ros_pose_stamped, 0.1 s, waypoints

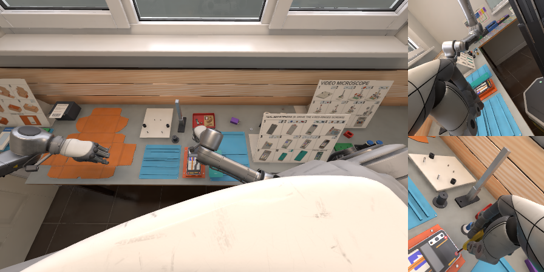R 487 -112 113, 1 1 -100, 100 7 1, 4, tips 17 42 133, 25 61 135, 7 63 134, -11 36 73. L 452 301 240, -9 -28 -95, 30 91 -30, 0, tips 23 -48 87, 19 -50 134, 6 -47 80, -11 -44 71. Base. Head -18 60. Camera 117 -19 835, 47 -16 -87, -31 -95 0
right_pose: {position: {x: 0.4873, y: -0.1120, z: 0.1129}, orientation: {x: -0.683, y: -0.730, z: -0.007, w: 0.003}}
right_gripper: {position: 0.0040}
right_thumb: {thumb_x: 0.0172, thumb_y: 0.0418, thumb_z: 0.1328}
right_index: {index_x: 0.0255, index_y: 0.0614, index_z: 0.1346}
right_middle: {middle_x: 0.0069, middle_y: 0.0626, middle_z: 0.1344}
right_ring: {ring_x: -0.0105, ring_y: 0.0358, ring_z: 0.0728}
left_pose: {position: {x: 0.4518, y: 0.3013, z: 0.2402}, orientation: {x: -0.156, y: -0.976, z: 0.150, w: 0.023}}
left_gripper: {position: 0.0000}
left_thumb: {thumb_x: 0.0225, thumb_y: -0.0478, thumb_z: 0.0865}
left_index: {index_x: 0.0188, index_y: -0.0504, index_z: 0.1341}
left_middle: {middle_x: 0.0062, middle_y: -0.0467, middle_z: 0.0799}
left_ring: {ring_x: -0.0107, ring_y: -0.0435, ring_z: 0.0711}
base: {forward: 0.0000, left: 0.0000, turn_left: 0.000}
head: {pan: -0.315, tilt: 1.046}

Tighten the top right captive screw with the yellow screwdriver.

right_pose: {position: {x: 0.4870, y: -0.1116, z: 0.1152}, orientation: {x: -0.678, y: -0.735, z: -0.007, w: 0.000}}
right_gripper: {position: 0.0000}
right_thumb: {thumb_x: 0.0208, thumb_y: 0.0606, thumb_z: 0.1253}
right_index: {index_x: 0.0239, index_y: 0.0524, index_z: 0.1315}
right_middle: {middle_x: 0.0064, middle_y: 0.0526, middle_z: 0.1299}
right_ring: {ring_x: -0.0106, ring_y: 0.0367, ring_z: 0.0719}
left_pose: {position: {x: 0.4518, y: 0.3017, z: 0.2402}, orientation: {x: -0.158, y: -0.975, z: 0.152, w: 0.024}}
left_thumb: {thumb_x: 0.0230, thumb_y: -0.0478, thumb_z: 0.0866}
left_index: {index_x: 0.0176, index_y: -0.0513, index_z: 0.1344}
left_middle: {middle_x: 0.0062, middle_y: -0.0467, middle_z: 0.0798}
left_ring: {ring_x: -0.0106, ring_y: -0.0435, ring_z: 0.0710}
base: {forward: -0.0003, left: 0.0001, turn_left: 0.000}
head: {pan: -0.313, tilt: 1.046}
